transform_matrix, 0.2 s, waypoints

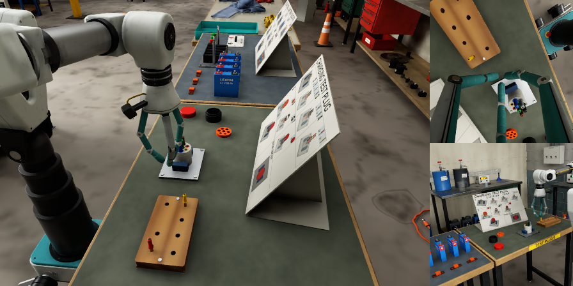R 464 -131 108, 0 1 -100, -49 87 0, 14, tips 0 -13 199, 12 6 199, -11 7 199. Base. Camera 626 -654 545, -7 80 -59, 100 9 0
matrix: -0.873 -0.488 0.004 0.464 -0.488 0.873 0.006 -0.131 -0.006 0.003 -1.000 0.108; gripper: 0.014; thumb: 0.000 -0.013 0.199; index: 0.012 0.006 0.199; middle: -0.011 0.007 0.199
base: 0.000 0.000 0.000

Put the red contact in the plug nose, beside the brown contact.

matrix: -0.880 -0.476 -0.002 0.464 -0.476 0.880 0.002 -0.242 0.001 0.003 -1.000 0.098; index: 0.011 0.005 0.199; middle: -0.011 0.006 0.199
base: -0.001 0.000 0.000
